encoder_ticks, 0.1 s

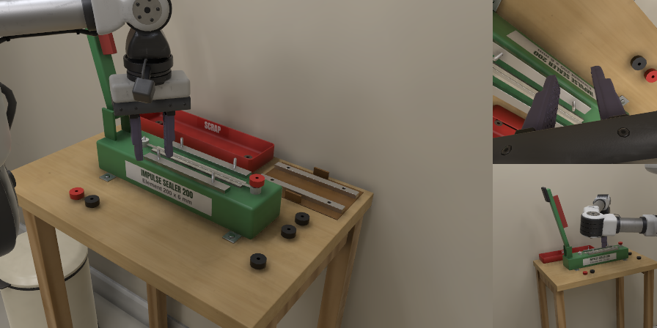R joints -74 95 81 123 81 95 86, 631 82 122, 1 0 -100, -70 72 -1, 36. Torso joints 593. Base. Camera 76 -327 487, 79 36 -49, 43 -90 5
1207,3125,2968,3449,2973,3125,3026,36,593,0,0,2048

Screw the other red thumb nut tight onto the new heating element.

1122,3122,2966,3449,2975,3129,3019,36,593,0,0,2048
